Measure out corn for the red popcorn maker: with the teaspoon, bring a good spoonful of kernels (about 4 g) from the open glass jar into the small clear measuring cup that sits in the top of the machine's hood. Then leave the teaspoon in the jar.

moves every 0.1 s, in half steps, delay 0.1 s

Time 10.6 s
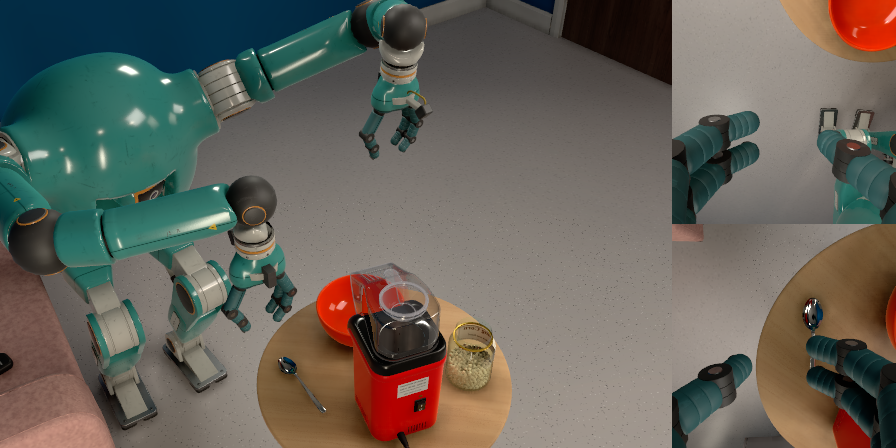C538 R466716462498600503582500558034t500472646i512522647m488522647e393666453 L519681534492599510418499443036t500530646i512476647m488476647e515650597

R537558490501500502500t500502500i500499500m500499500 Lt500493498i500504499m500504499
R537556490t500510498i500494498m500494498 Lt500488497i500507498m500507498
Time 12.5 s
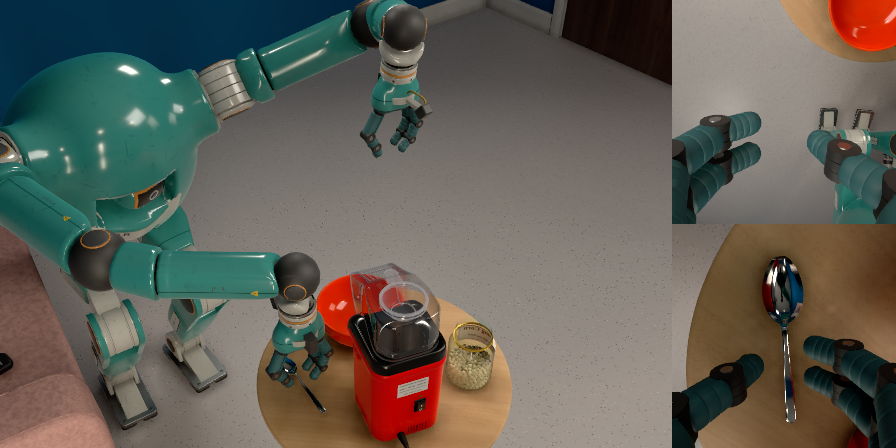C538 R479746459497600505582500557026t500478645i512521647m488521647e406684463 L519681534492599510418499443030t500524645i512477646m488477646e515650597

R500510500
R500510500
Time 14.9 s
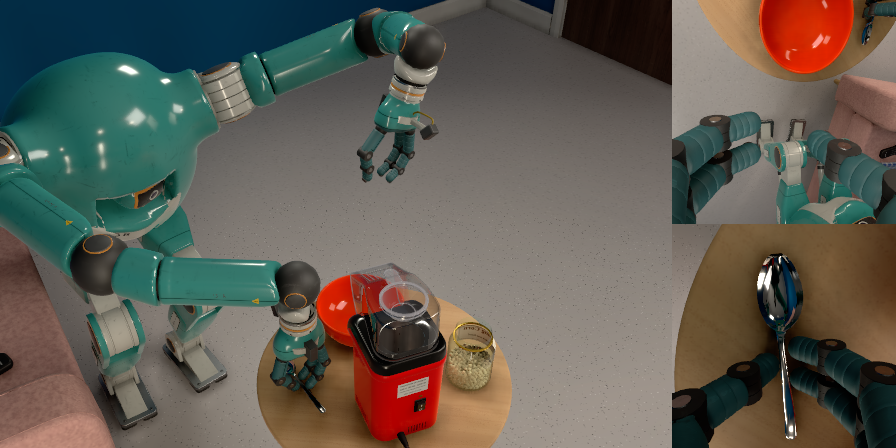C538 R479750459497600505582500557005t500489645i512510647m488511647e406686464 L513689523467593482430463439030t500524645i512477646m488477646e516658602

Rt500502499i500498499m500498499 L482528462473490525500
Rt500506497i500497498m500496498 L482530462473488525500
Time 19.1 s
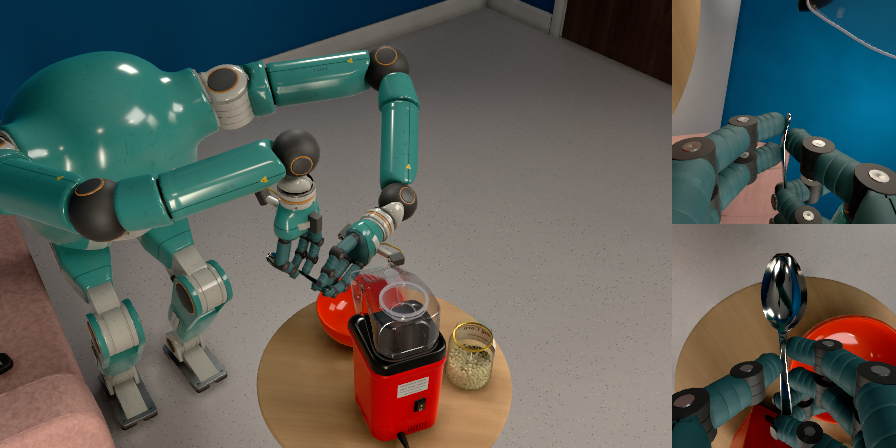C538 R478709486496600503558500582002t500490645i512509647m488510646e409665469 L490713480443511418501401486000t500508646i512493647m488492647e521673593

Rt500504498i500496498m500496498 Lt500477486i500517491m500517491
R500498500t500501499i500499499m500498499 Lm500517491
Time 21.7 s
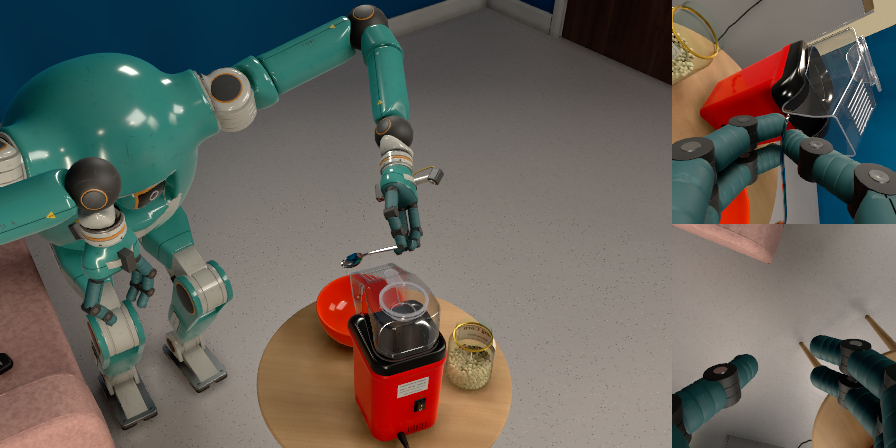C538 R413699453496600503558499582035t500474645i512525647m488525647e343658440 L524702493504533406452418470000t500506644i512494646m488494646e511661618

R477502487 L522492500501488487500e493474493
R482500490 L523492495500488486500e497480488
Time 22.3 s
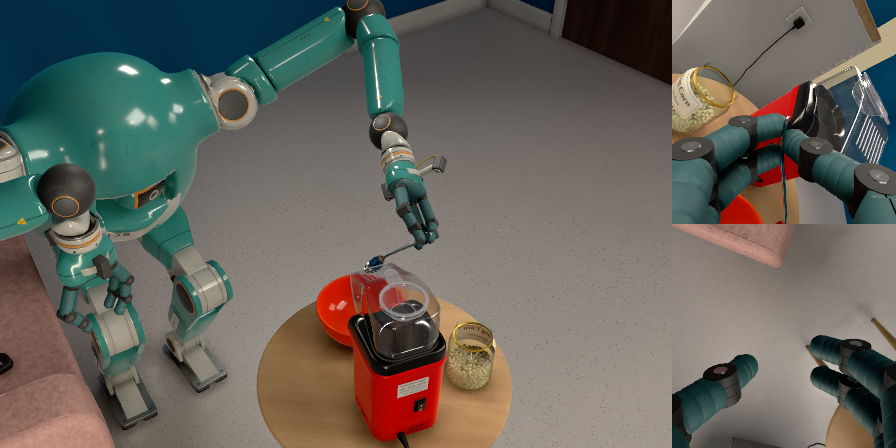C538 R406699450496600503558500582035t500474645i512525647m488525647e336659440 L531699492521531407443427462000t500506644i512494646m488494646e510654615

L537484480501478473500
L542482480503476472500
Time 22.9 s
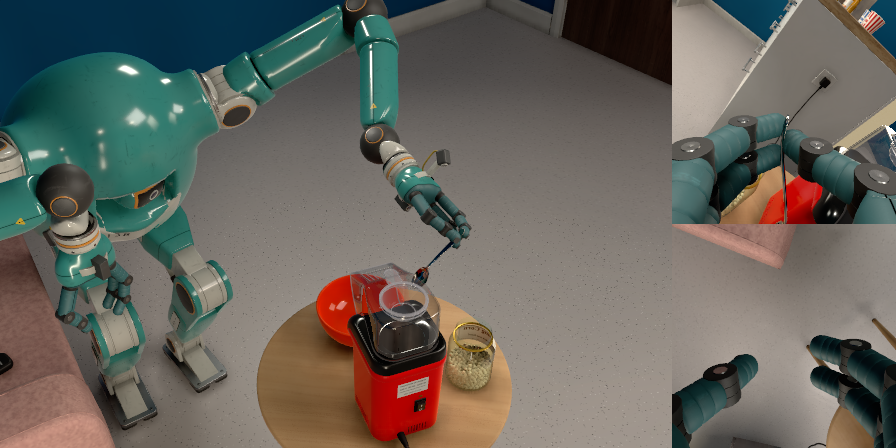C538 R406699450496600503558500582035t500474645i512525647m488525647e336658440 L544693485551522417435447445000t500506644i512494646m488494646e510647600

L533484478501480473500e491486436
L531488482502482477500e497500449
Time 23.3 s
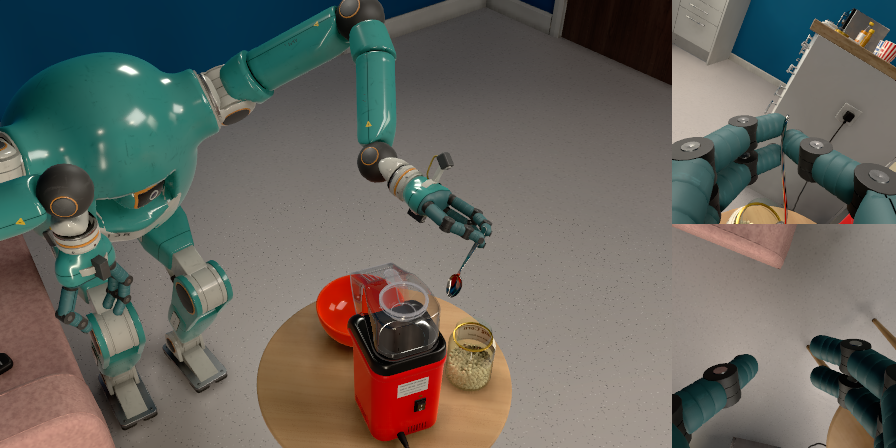C538 R406699450496600503558500582035t500474645i512525647m488525647e336658440 L552690480566511426434461435000t500506644i512494646m488494646e508643587

L507496496499496496500e501504490
hold
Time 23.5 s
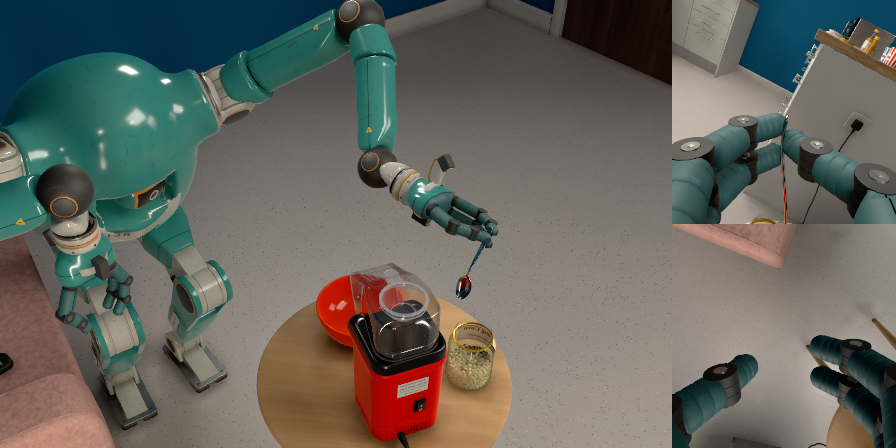C538 R406699450496600503558500582035t500474645i512525647m488525647e336659440 L553689479569509428435464433000t500506644i512494646m488494646e508644584

hold
hold
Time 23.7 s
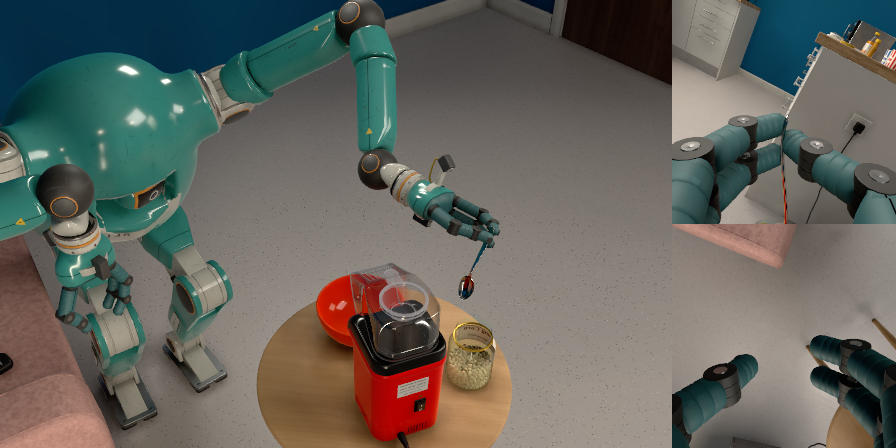C538 R406699450496600503558500582035t500474645i512525647m488525647e336659440 L554689479570508429435464433000t500506644i512494646m488494646e508644584

L502508489501500494500e503508486
L505516475501498490500e506520470
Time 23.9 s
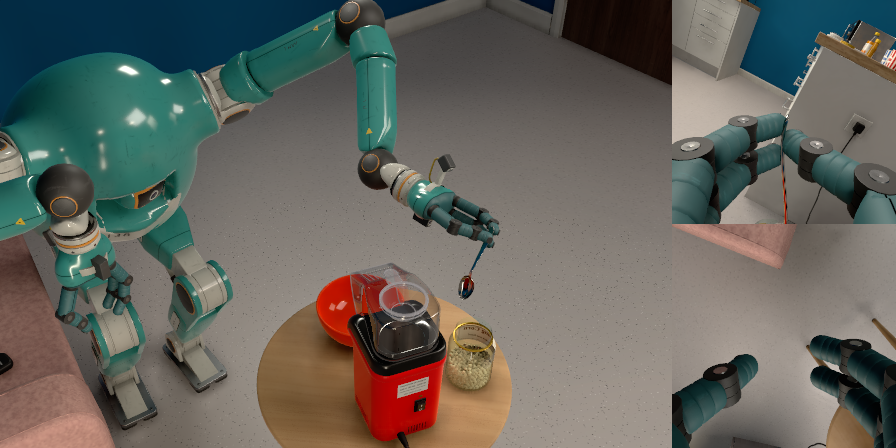C538 R406699450496600503558500582035t500474645i512525647m488525647e336659440 L554689478570508429435464433000t500506644i512494646m488494646e508644584

L508528461503498486500e507530452
L510536457503498483500e506538443
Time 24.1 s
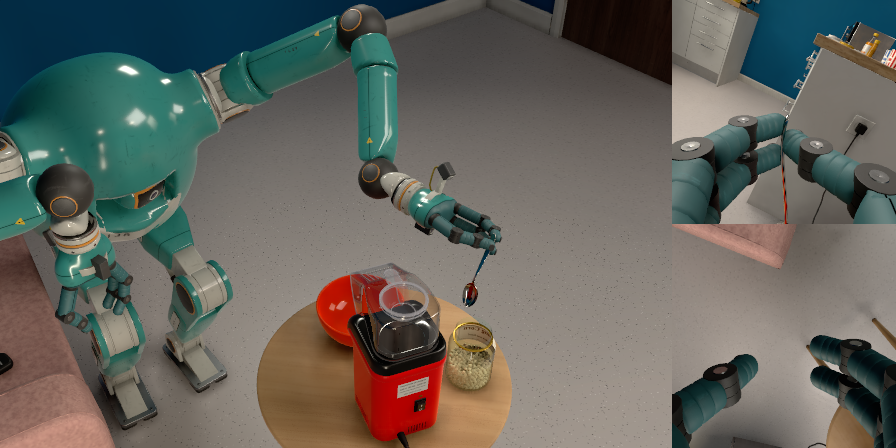C538 R406699450496600503558500582035t500474645i512525647m488525647e336659440 L554691475571505429434468432000t500506644i512494646m488494646e508646580

L504546466506500484500e510548453
L500556481509500485500e511548469
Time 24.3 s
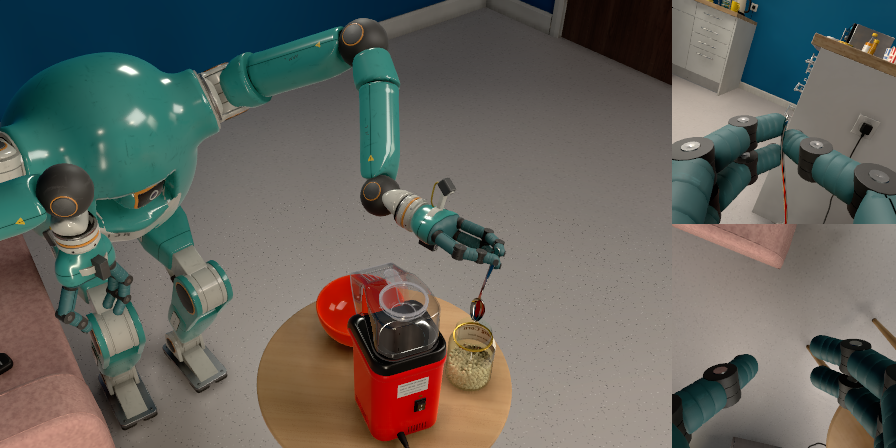C538 R406699450496600503558500582035t500474645i512525647m488525647e336659440 L555696470571502430432473431000t500506644i512494646m488494646e509650574

L497558492509500485500e512550478
R500500500 L494560494509500485500e511548483
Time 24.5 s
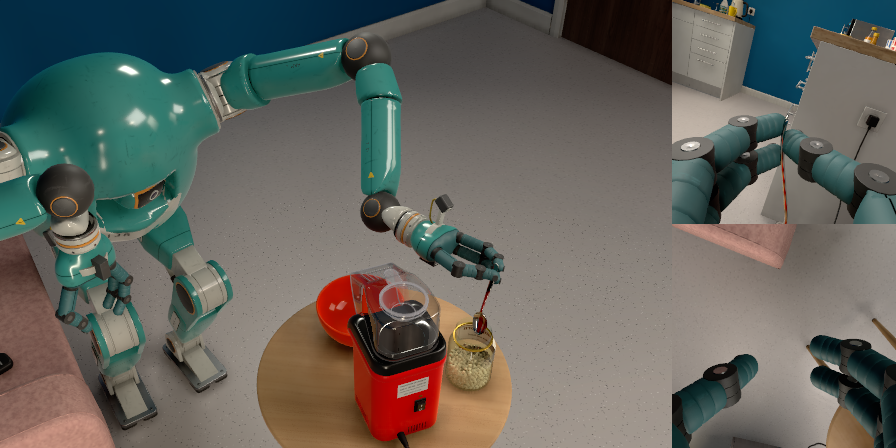C538 R406699450496600503558500582035t500474645i512525647m488525647e336659440 L555702469571500430431479431000t500506644i512494646m488494646e510655571

L495558496510500486500e505538478
L496550498509500489500m500518490e500534478
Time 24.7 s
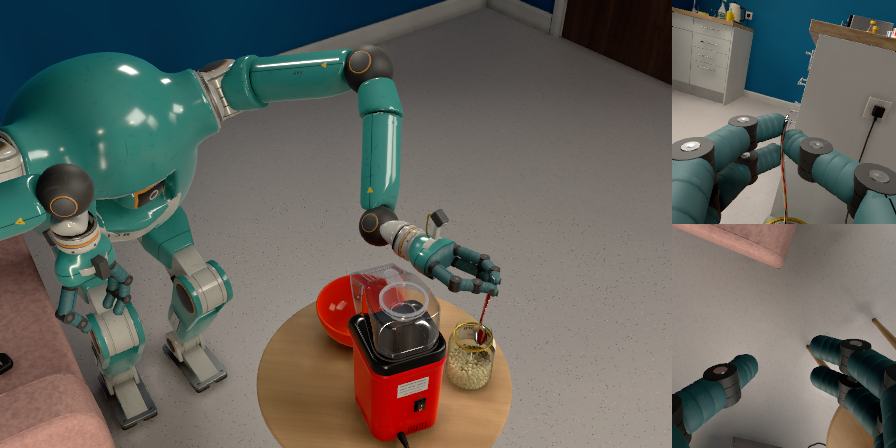C538 R406699450496600503558500582035t500474645i512525647m488525647e336658440 L554709468571499430430485430000t500506644i512494646m488494646e511661568

L497540499e503530491
L500532500500500500500e504528495
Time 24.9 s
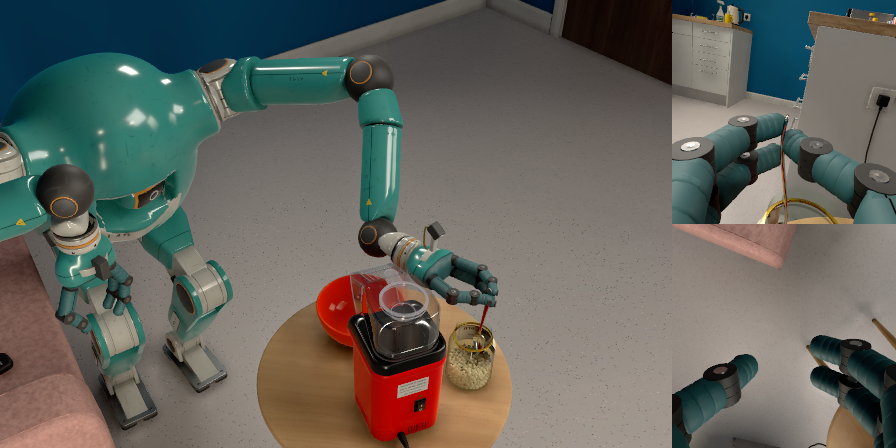C538 R406699450496600503558500582035t500474645i512525647m488525647e336659440 L553714468571498430430490430000t500506644i512494646m488494646e511664566

L500530500498500504500e504526499
L503522501494500506500e504522502
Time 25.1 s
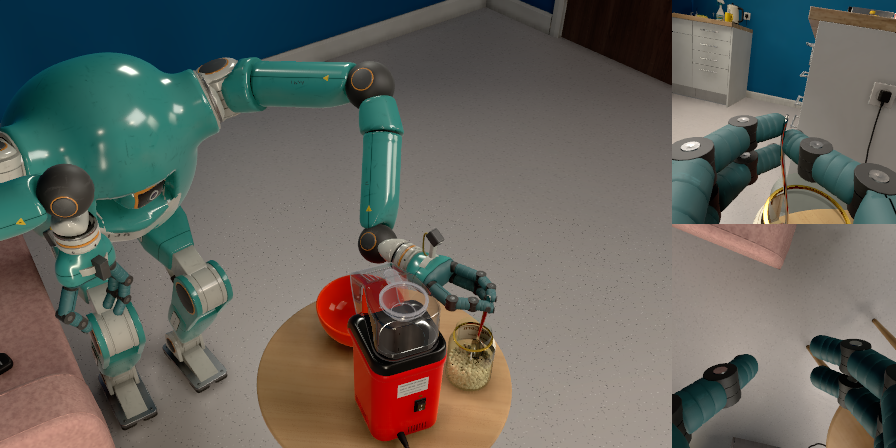C538 R406699450496600503558500582035t500474645i512525647m488525647e336659440 L553718468571498429430490430000t500506644i512494646m488494646e512667565

L505516504490500514500e504516507
L505514504484502523500
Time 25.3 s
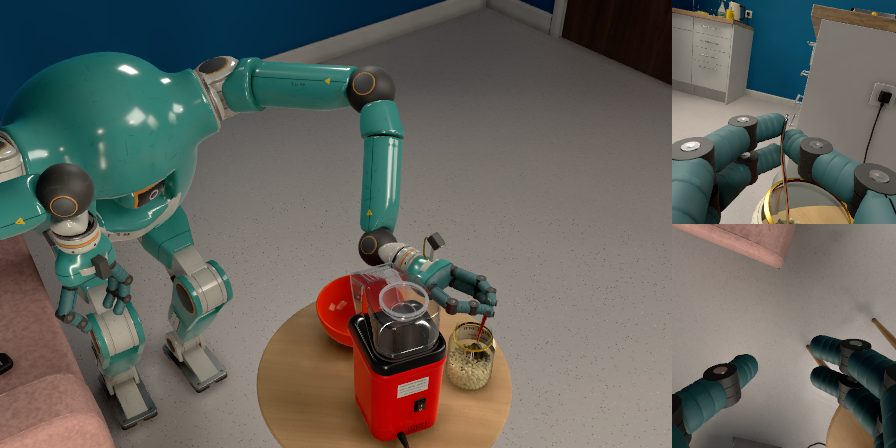C538 R406699450496600503558500582035t500474645i512525647m488525647e336658440 L554720468571499430430485430000t500506644i512493646m488494646e512670566

L505508504480500528500
L506504506478500532500
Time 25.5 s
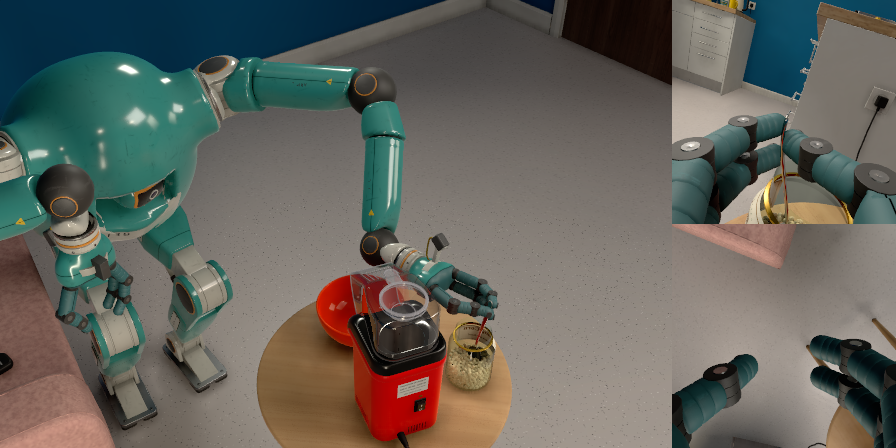C538 R406699450496600503558500582035t500474645i512525647m488525647e336658440 L554721468571501429432474432000t500506644i512494646m488494646e513671567

L508502504478500532500
L509504506478500532500
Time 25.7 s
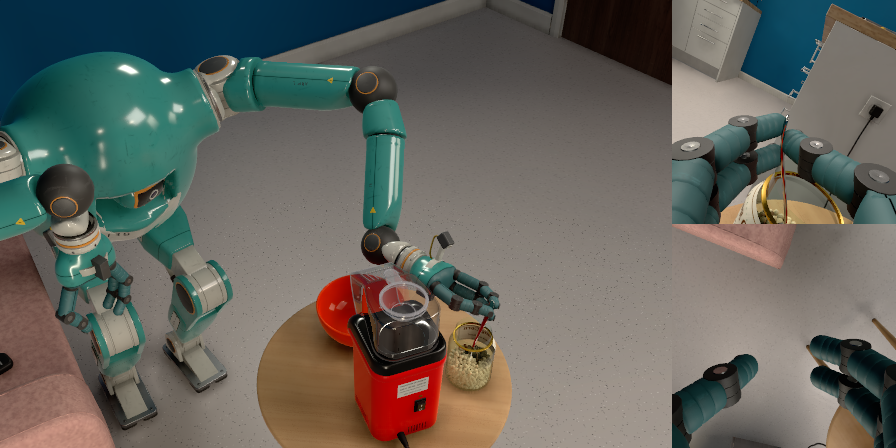C538 R406699450496600503558500582035t500474645i512525647m488525647e336658440 L555721469571503429436460434000t500506644i512494646m488494646e513671568

L510502508478500532500
L511500509478502529500
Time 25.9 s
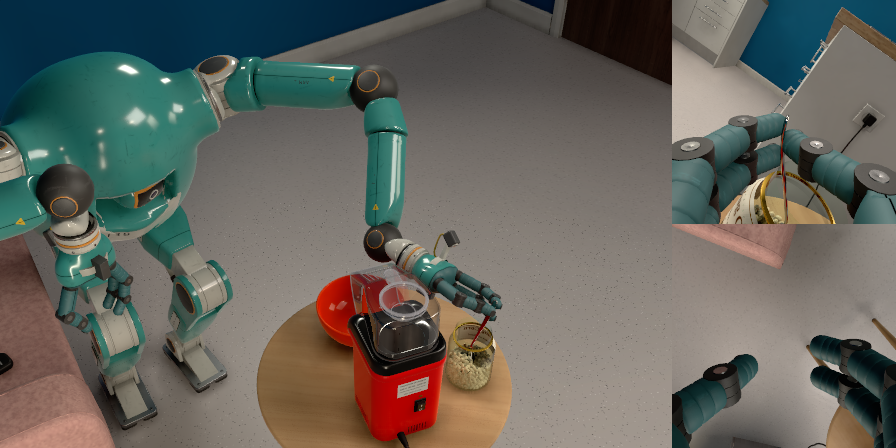C538 R406699450496600503558500582035t500474645i512525647m488525647e336658440 L556722469570506429442448438000t500506644i512494646m488494646e514671570

L514498510482502527500
L514498510482500524500
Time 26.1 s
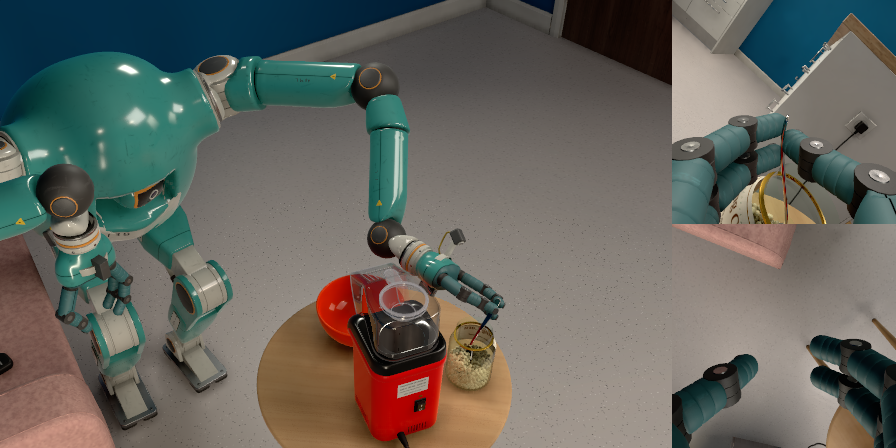C538 R406699450496600503558500582035t500474645i512525647m488525647e336658440 L557722471569508428448437443000t500506644i512494646m488494646e514671572

L515496512484500523500
L517498511485500522500
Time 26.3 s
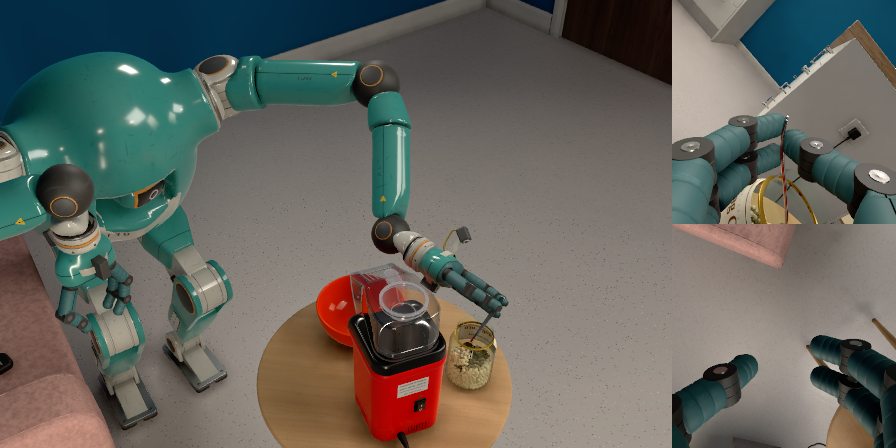C538 R406699450496600503558500582035t500474645i512525647m488525647e336658440 L559722472569509428454429447000t500506644i512494646m488494646e515671574

L518498512484500523500e505504523
L519500514484500523500e507510524
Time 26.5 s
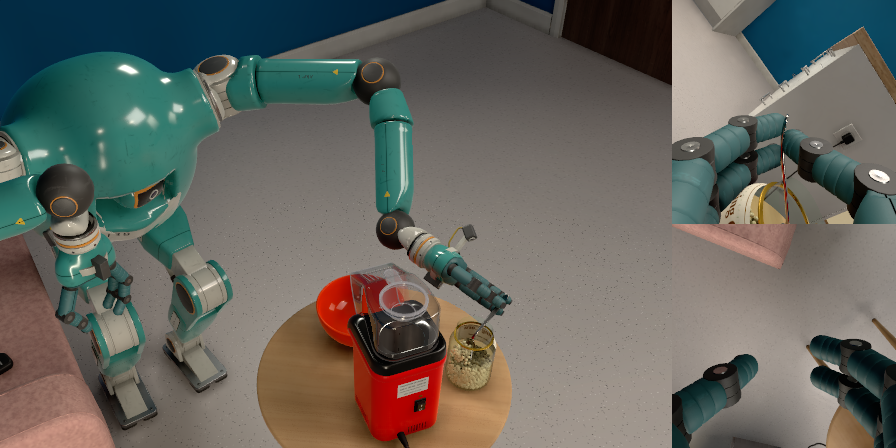C538 R406699450496600503558500582035t500474645i512525647m488525647e336658440 L561721473568511427460423451000t500506644i512493646m488494646e515671576

L519500514484500523500
L519500514484500520500t500480489i500518491
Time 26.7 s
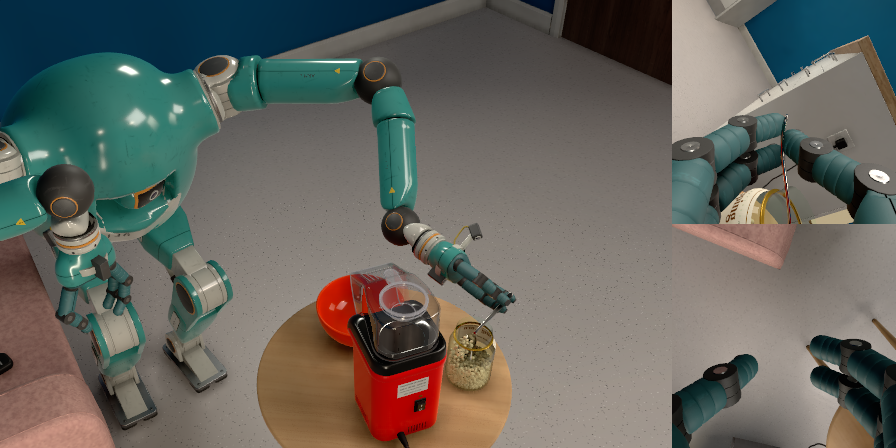C538 R406699450496600503558500582035t500474645i512525647m488525647e336659440 L563721474567513427467416456000t500506644i512493646m488494645e516672579

L519502514484500520500
L518506512484500523500e500494512
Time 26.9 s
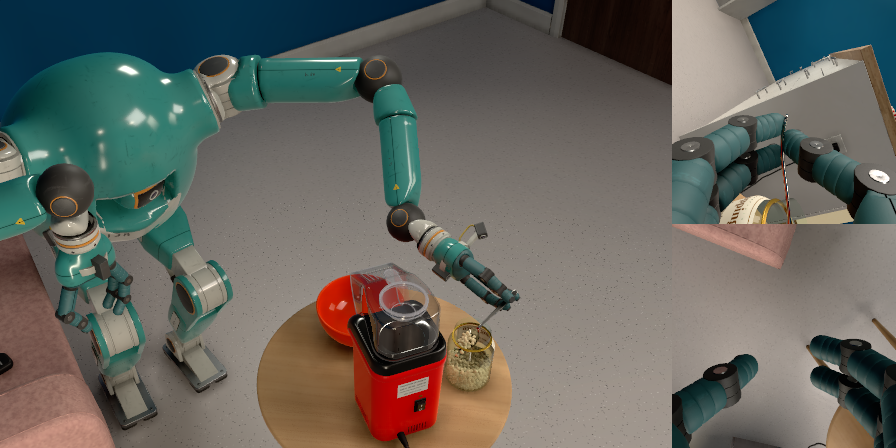C538 R406699450496600503558500582035t500474645i512525647m488525647e336659440 L565721476566513426474412461000t500506644i512493646m488494645e516672581

L515508512483502525500e501496509
L514506510480502528500e502498506
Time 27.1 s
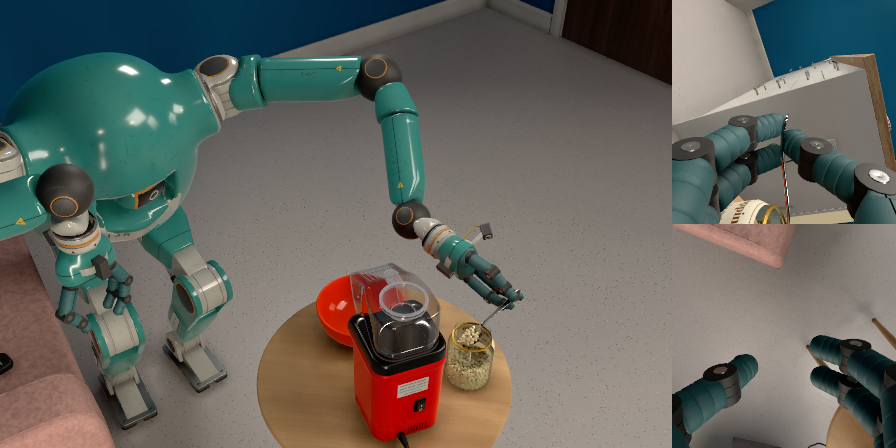C538 R406699450496600503558500582035t500474645i512525647m488525647e336659440 L566722477564515425482407467000t500506644i512494646m488494645e517672582

L514510510478500529500e501498504
L512510507478500532500
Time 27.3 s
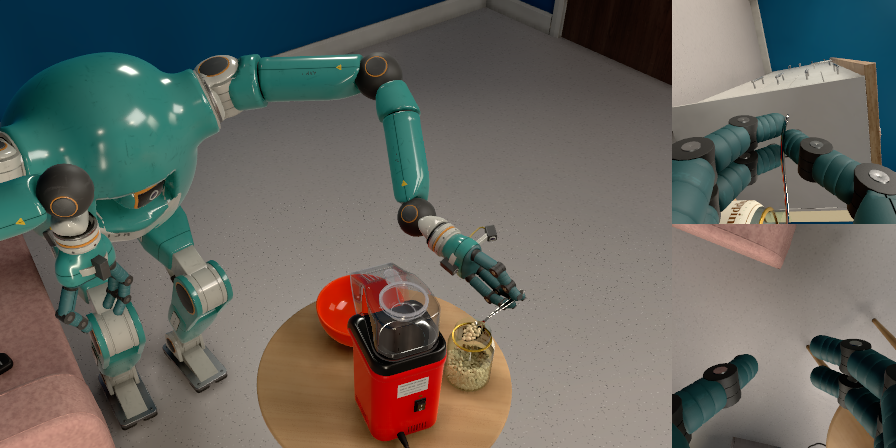C538 R406699450496600503558500582035t500474645i512525647m488525647e336659440 L568723478563516424492404474000t500506644i512494646m488494645e517672584

L509508506478500532500
L506506506479500530500e501500502
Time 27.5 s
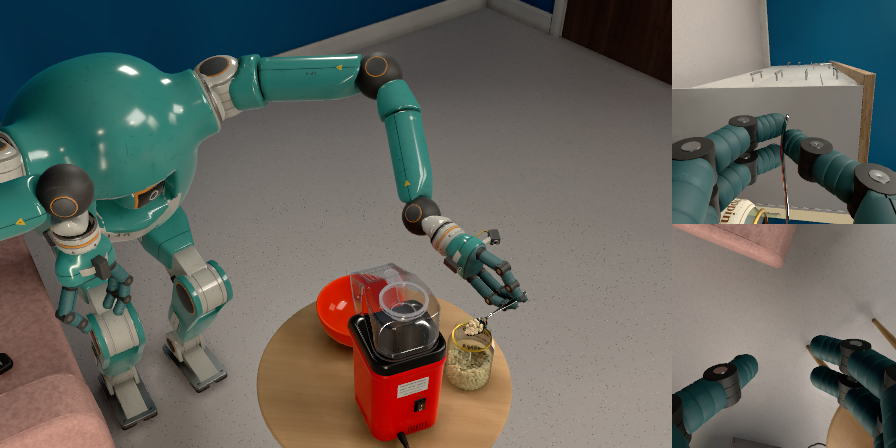C538 R406699450496600503558500582035t500474645i512525647m488525647e336659440 L569724479561517422504402482000t500506644i512494646m488494645e517672584

L505506504483500525500e500496500
L504502502486500519500
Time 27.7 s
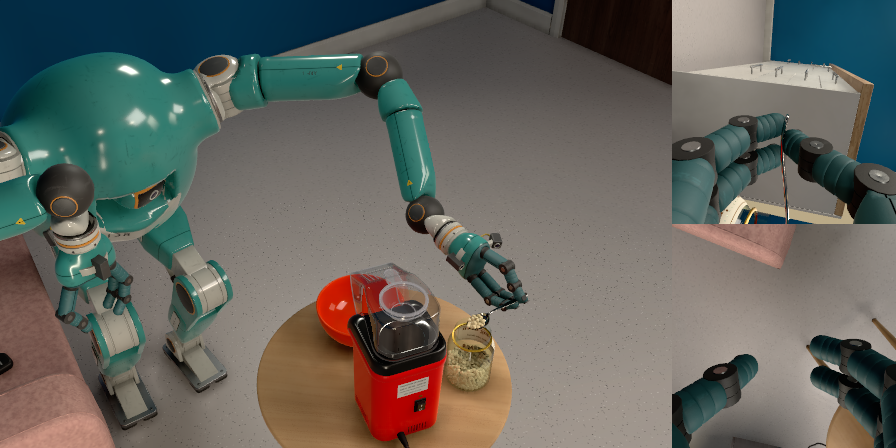C538 R406699450496600503558500582035t500474645i512525647m488525647e336659440 L570725479559518421515402489000t500506644i512494646m488494645e517672585

L504502502492500510500e500500500
L501500502
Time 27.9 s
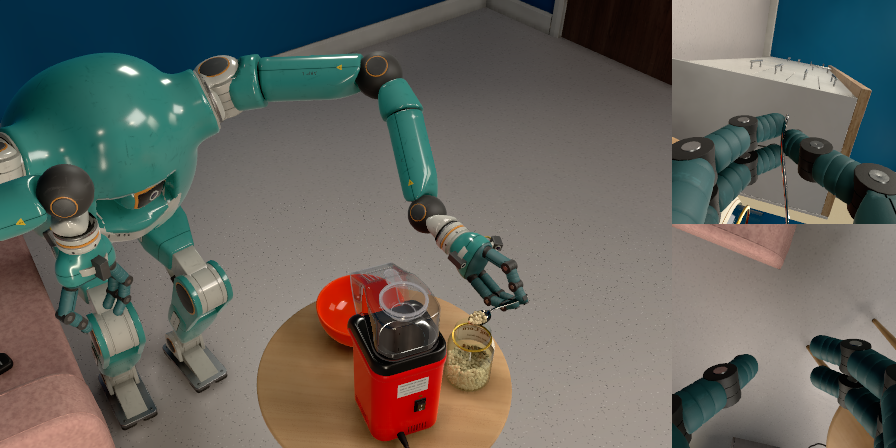C538 R406699450496600503558500582035t500474645i512525647m488525647e336659440 L570725479558518420521402494000t500506644i512494646m488494645e517672585

hold
hold
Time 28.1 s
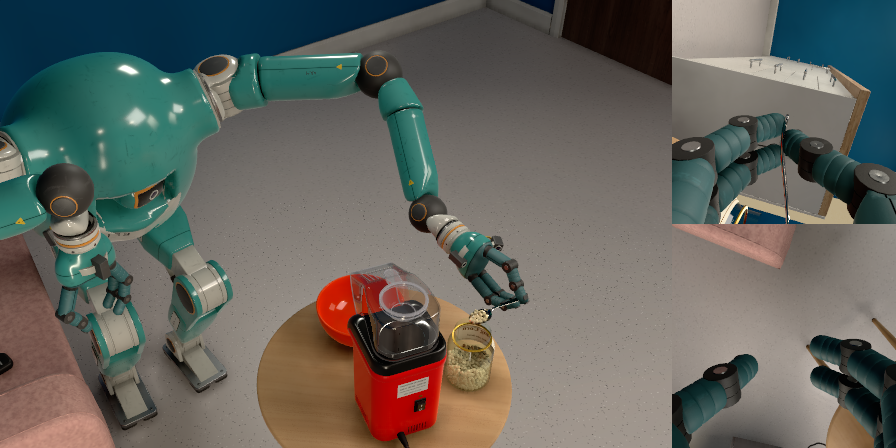C538 R406699450496600503558500582035t500474645i512525647m488525647e336658440 L570725480558517420521402494000t500506644i512494646m488494645e517671585

hold
L499492498
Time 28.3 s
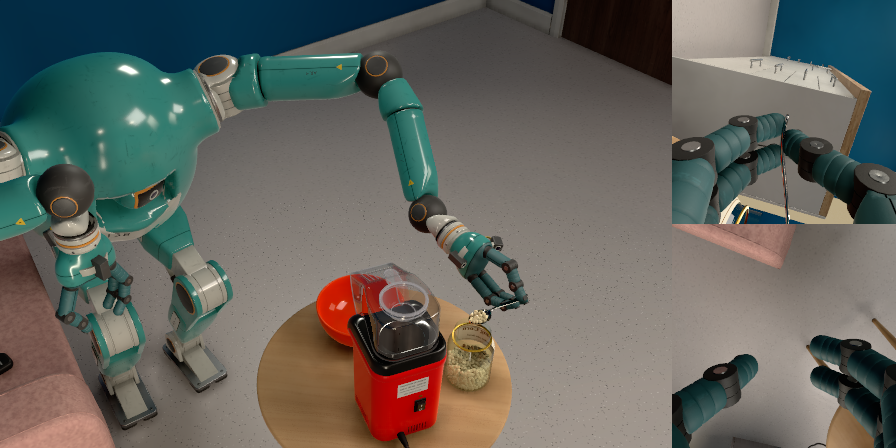C538 R406699450496600503558500582035t500474645i512525647m488525647e336658440 L570725479558518420521402494000t500506644i512494646m488494645e517671585

L498484497
L495472496500502500500
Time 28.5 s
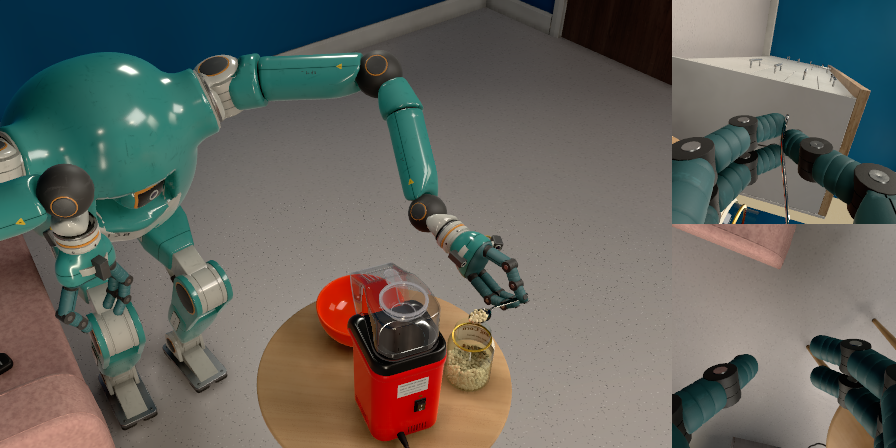C538 R406699450496600503558500582035t500474645i512525647m488525647e336658440 L570724479558517420521402494000t500506644i512494646m488494645e517671585

L494462494
L492448491498502501500
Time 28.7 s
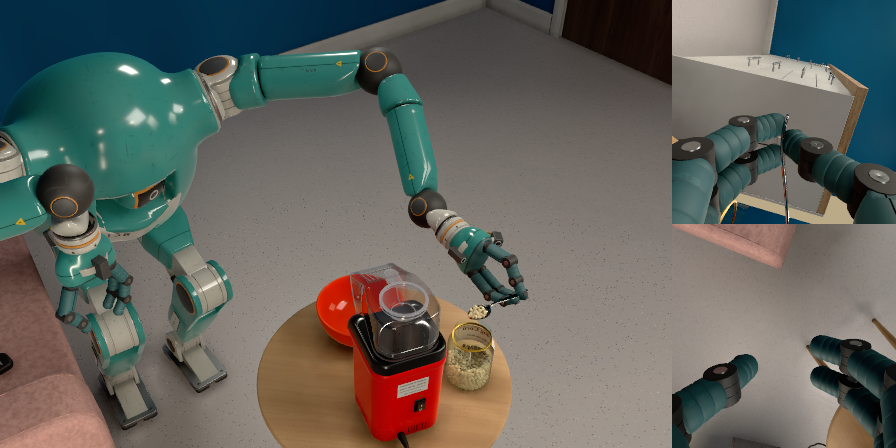C538 R406699450496600503558500582035t500474645i512525647m488525647e336658440 L569721479557517420521402494000t500506644i512494646m488494645e517670586

L488440489498504501500
L487428487500504500500
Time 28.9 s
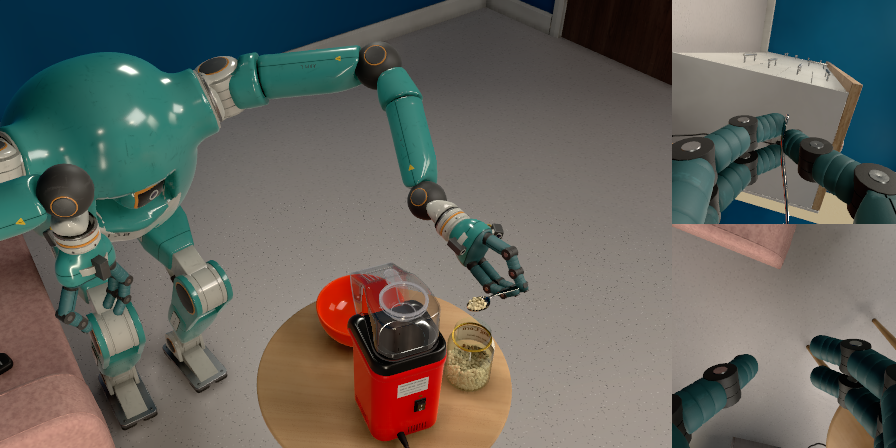C538 R406699450496600503558500582035t500474645i512525647m488525647e336658440 L568715478557517419521402494000t500506644i512494646m488494645e516668587

L486420486500504500500
L486416486500504500500
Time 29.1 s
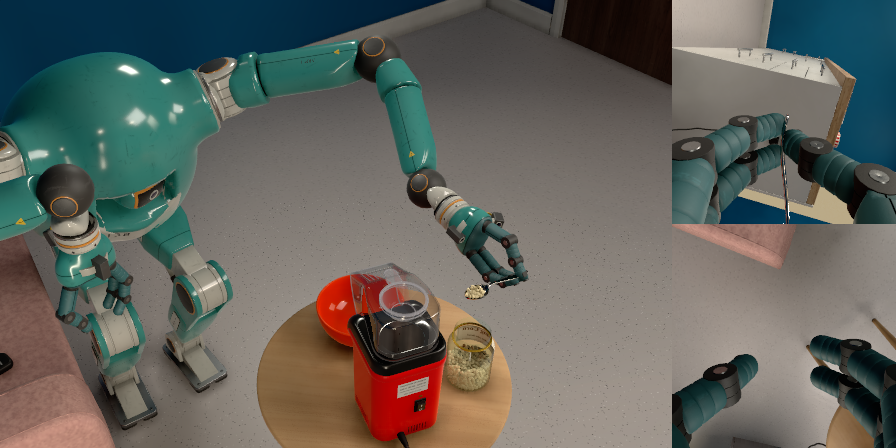C538 R406699450496600503558500582035t500474645i512525647m488525647e336658440 L567707476556517419521402493000t500506644i512494646m488494645e516665589

L486416486500504500500
L481422482500506500500
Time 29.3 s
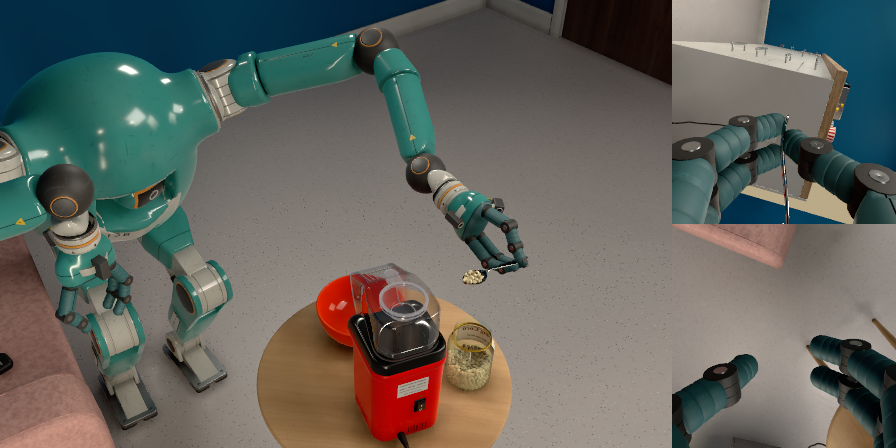C538 R406699450496600503558500582035t500474645i512525647m488525647e336658440 L565697475554517418520402493000t500506644i512494646m488494645e515662591

L477432477500506500500
L471446471500508500500
